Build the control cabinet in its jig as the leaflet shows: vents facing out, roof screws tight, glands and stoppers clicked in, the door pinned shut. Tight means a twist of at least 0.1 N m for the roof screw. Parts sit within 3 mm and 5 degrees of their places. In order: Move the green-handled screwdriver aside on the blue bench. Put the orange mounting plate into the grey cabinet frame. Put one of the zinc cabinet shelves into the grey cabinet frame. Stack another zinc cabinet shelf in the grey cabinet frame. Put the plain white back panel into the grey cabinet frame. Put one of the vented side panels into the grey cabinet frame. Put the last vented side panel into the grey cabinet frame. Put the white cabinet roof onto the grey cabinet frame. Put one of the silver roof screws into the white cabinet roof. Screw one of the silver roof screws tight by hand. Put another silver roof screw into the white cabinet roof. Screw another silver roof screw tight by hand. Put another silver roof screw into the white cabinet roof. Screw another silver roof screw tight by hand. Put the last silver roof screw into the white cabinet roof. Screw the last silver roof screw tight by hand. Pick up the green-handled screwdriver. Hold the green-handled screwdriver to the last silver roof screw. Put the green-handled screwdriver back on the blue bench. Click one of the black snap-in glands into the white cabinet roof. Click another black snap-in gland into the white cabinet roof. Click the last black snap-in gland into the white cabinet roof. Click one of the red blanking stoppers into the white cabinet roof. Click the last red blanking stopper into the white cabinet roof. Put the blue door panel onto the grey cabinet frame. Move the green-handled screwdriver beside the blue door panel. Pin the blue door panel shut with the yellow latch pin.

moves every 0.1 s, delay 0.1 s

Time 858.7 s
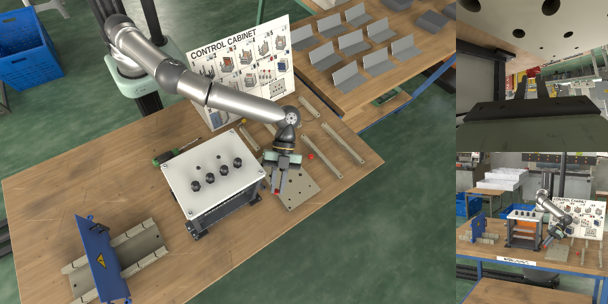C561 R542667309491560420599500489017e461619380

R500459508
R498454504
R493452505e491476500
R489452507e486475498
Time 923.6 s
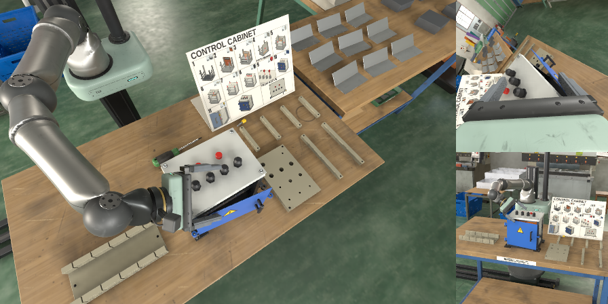C561 R497628293580548535503555417110e387600338

R497501502499495500500
R497500502499496500500
R498500502500497500500
hold
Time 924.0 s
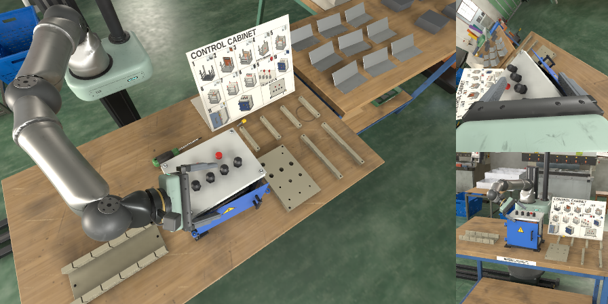C561 R496628294578548540509554416110e390602339

R500500501500499500500
hold
R500500500
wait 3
R499500501499499499500
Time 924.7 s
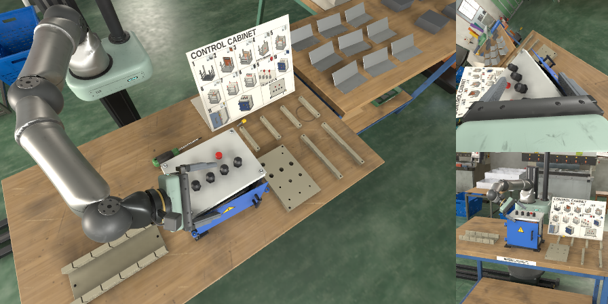C561 R496628295578548540509554417110e390602339

R498500501499498499500
R498500501500497500500
R499500502500497500500
hold
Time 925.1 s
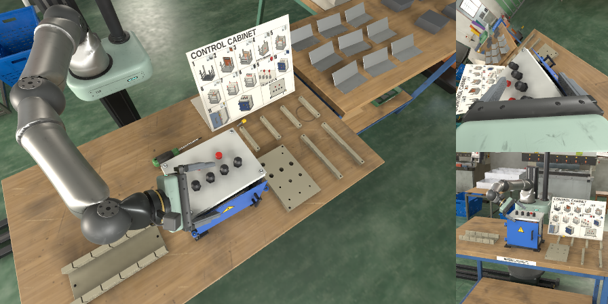C561 R495628295577548542513554417110e391602339

R499500501499498499500
R499500501
R499500501500499500500
hold
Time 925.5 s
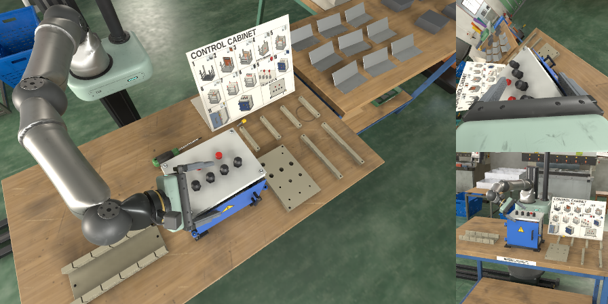C561 R495628296576548544515553416110e392603339

hold
hold
hold
R501495497
R501488495498499500494
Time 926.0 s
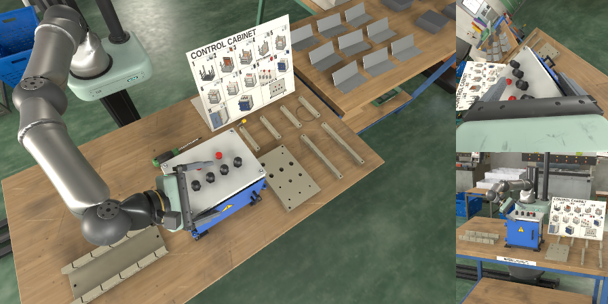C561 R495628295576548544515553417110e392603339

R498482496494497501500
R492478499489496502489
R485481503486494502500
R478486507485493502491
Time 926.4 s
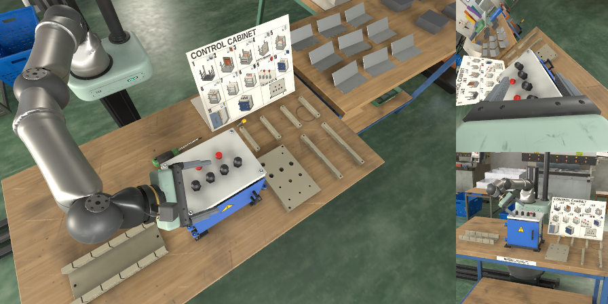C561 R491619295572556541520540411097e393595341

R471496513484493502500e447476495
R465503520484493502492
R462505522484493502500
R463506522484493502492
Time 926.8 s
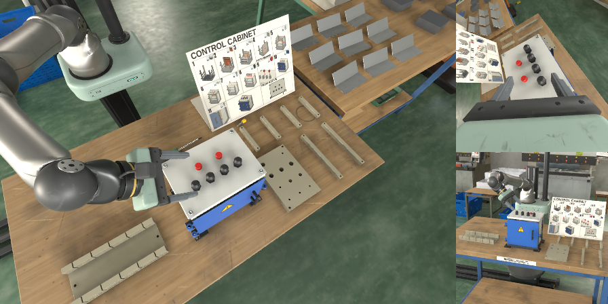C561 R479619301567566534527521406080e375587340

R463506522484493502500
R462507521483493502492
R462510523484493502500
R462514524484493502493e458483518
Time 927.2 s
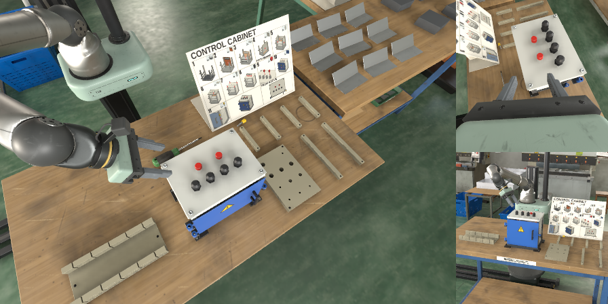C561 R463622311562576522536498407064e353575345

R462522525484493502500
R462529527485493503496
R465535528487493502500
R468541527488494502496
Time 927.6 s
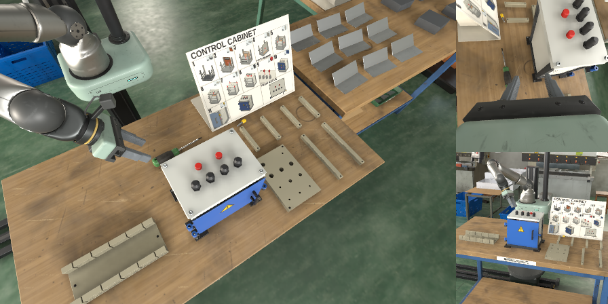C561 R445635325557582508547476415053e331567357

R468543526489495502500
R470543526489495502496
R474544524490496501500
R481544521492497501500
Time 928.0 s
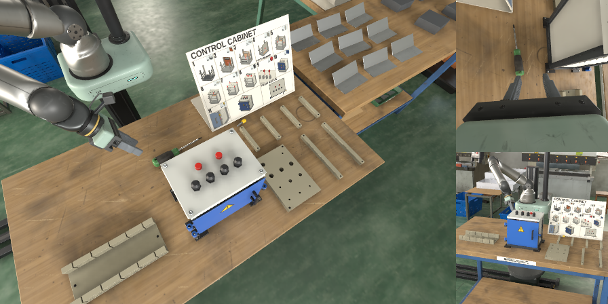C561 R433652335555584499553464423045e325563363

R494541514494497501500
R506537507496498501500
R511528502
R509517500
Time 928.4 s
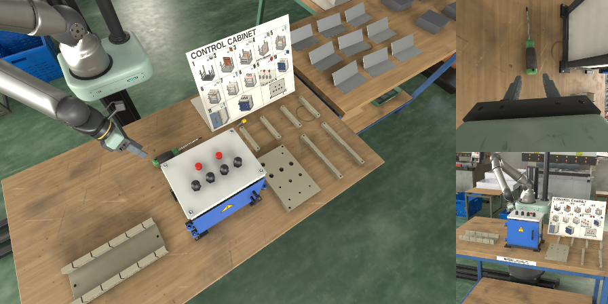C561 R433670340554584494556459428045e339557361

R504508499
hold
hold
hold
hold
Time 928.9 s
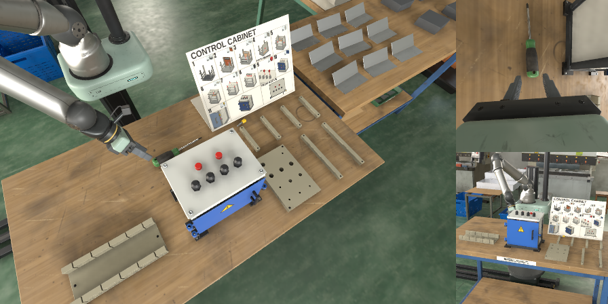C561 R434672340554584494556459428045e343556360

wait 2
R503503498505500504500
R506506497509501507500e485532480
R506508496512501509500e493534479
R508508497513500510500e504530480
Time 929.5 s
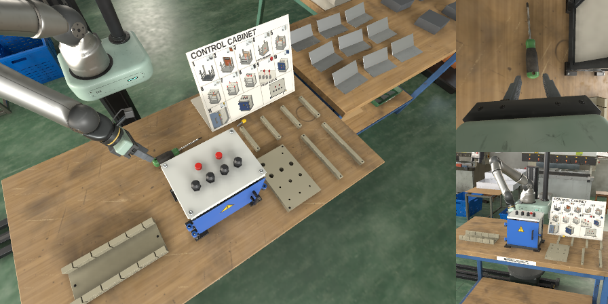C561 R435674339549587500558467425045e339563355

R509508497513500510500e511527481
R508509497513501510500
R507511500509501507500
R506513502504500504500
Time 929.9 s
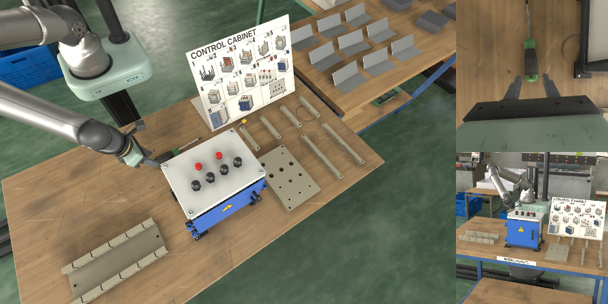C561 R438677338536592518560492421045e343576347

R504512502
R504510502
R502506501
hold
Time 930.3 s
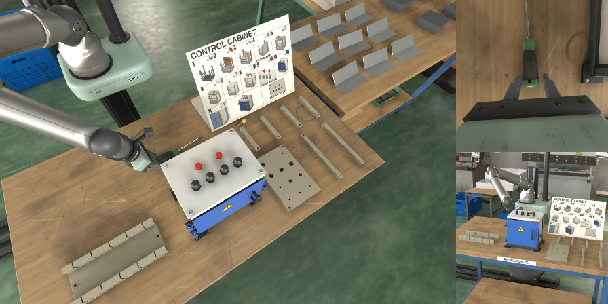C561 R441683339533592521561497421045e348579344

R500500500
R500500500500500500460
R500500500500500500460
R500500500500500500467
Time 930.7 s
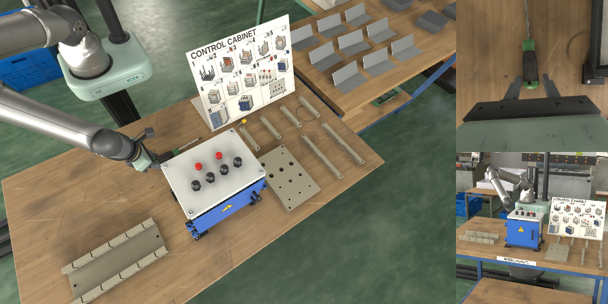C561 R441683339533592521561497421033e348579344

hold
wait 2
R498496500
R497490499
R495484498
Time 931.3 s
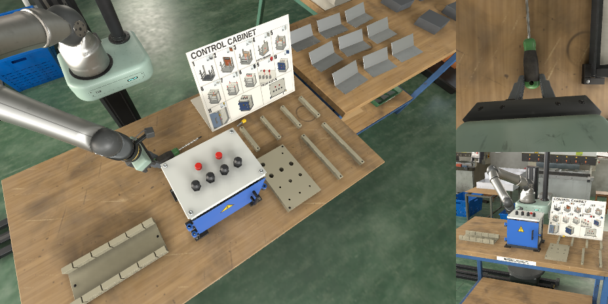C561 R440682339533592521561497421031e348579344

R494482498
R495484498
R497489499
R499494500
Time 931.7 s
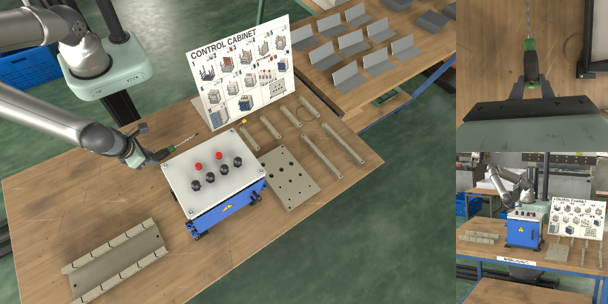C561 R438675338533592521561497420031e344574347

hold
hold
hold
hold
R492499496502506500500
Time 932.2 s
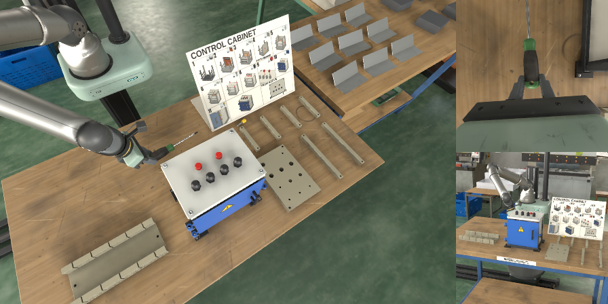C561 R438674338533592521561497421031e344574348

R482497492504512501500
R471495488506517502500e477494510
R464494486507522504500e474491514
R460494484507525504500e474489517
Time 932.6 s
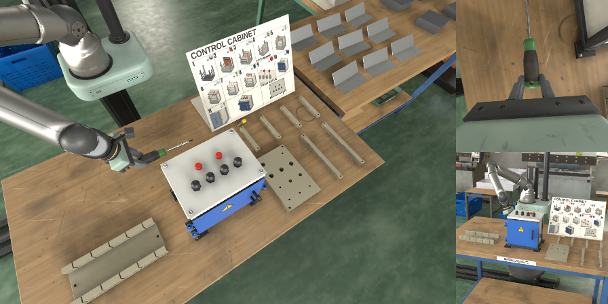C561 R428672334535592520543504410031e338572350

R460494483508525504500
R463494480508525504500
R468494476507525503500
R482494466506524502500
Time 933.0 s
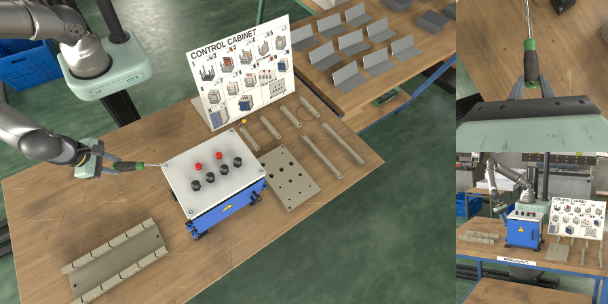C561 R410669324537591516500518402031e326566359

R498494456504521501500
R515496449502517500500
R527497446499513498500e525518478
R535498446497509498500e528522476
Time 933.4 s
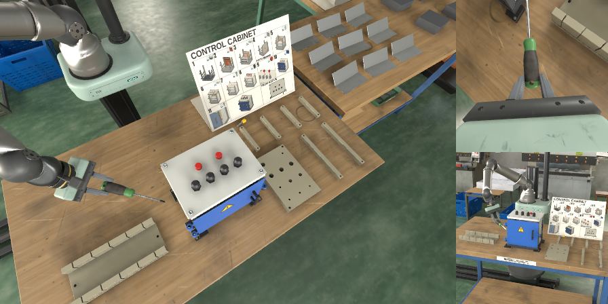C561 R414667303541591509474522406031e333571353

R538498447495505498500
R541499450493501497500
R544499452491497496500
R546499454489494497500
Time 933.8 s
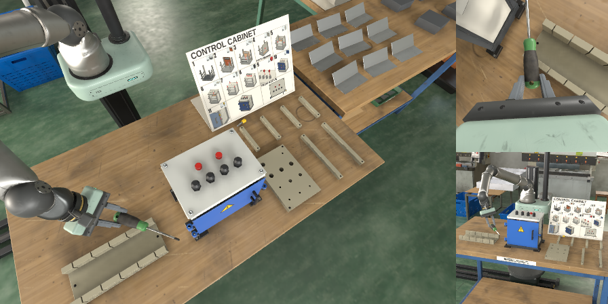C561 R429667283544590502471516406031e345579345

R547500456488492497500
R548502461487489497500
R547503467486486498500
R544505477485484499500
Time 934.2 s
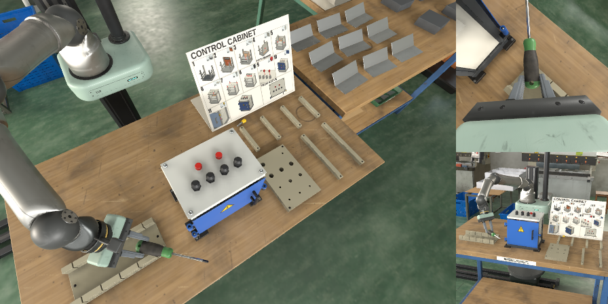C561 R451667262548588493488498401031e369596337

R539507485485483500500
R535507491485482500500
R534507494485482500500
R533509497486482501500
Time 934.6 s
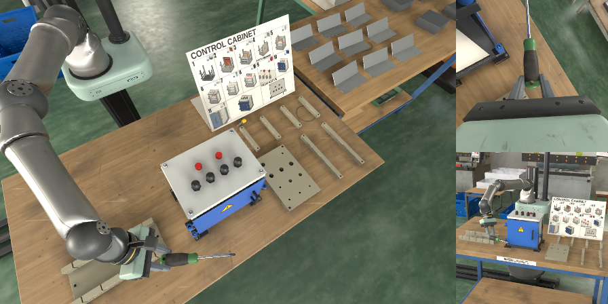C561 R465670258550586487511479403031e381603337

R531511498487483501500
R529514501489486501500
R524515504491489501500
R519514505494492501500
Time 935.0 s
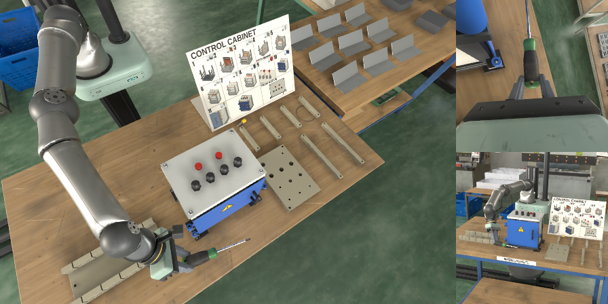C561 R479676258551584484536462415031e396613340

R513512504496494500500
R508507503498497500500
hold
hold
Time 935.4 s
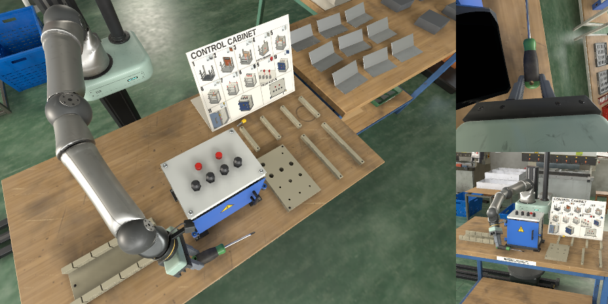C561 R483680259551584483540459418031e400616341

hold
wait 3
R504503502
R508506505
R507507505
